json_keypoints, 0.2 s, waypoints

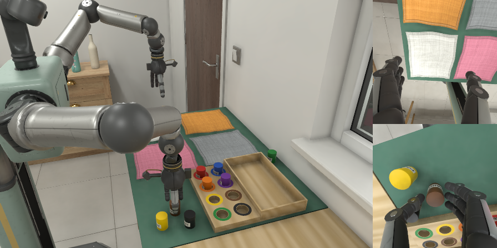R 442 -248 48, 0 0 -100, 17 99 0, 41, tips 0 -31 145, 23 29 146, 0 28 147, -23 28 147. L 520 355 227, 0 0 -100, 0 -100 0, 126, tips 0 76 145, 23 -74 147, 0 -74 147, -23 -74 147. Base. Camera 298 -966 721, 23 86 -46, 96 -27 -2
{"right": {"points": [442.3, -248.6, 167.6, 437.3, -278.2, 47.5, 447.7, -218.0, 47.7], "thumb": [0.0, -30.7, 145.2], "index": [23.0, 28.6, 146.5], "middle": [0.0, 28.1, 146.8], "ring": [-23.0, 28.4, 146.6]}, "left": {"points": [520.0, 355.2, 347.0, 519.8, 282.1, 227.1, 519.8, 428.2, 226.9], "thumb": [0.0, 75.7, 144.9], "index": [23.0, -74.1, 146.5], "middle": [0.0, -74.1, 146.5], "ring": [-23.0, -74.1, 146.5]}, "base": [0.0, 0.0, 0.000]}

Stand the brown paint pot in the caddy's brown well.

{"right": {"points": [442.3, -248.8, 167.4, 438.1, -274.1, 47.3, 447.0, -222.5, 47.5], "thumb": [0.0, -25.7, 145.2], "index": [23.0, 23.6, 146.5], "middle": [0.0, 23.1, 146.8], "ring": [-23.0, 23.4, 146.6]}, "left": {"points": [519.8, 355.2, 347.1, 519.7, 282.0, 227.2, 519.7, 428.1, 227.0]}}
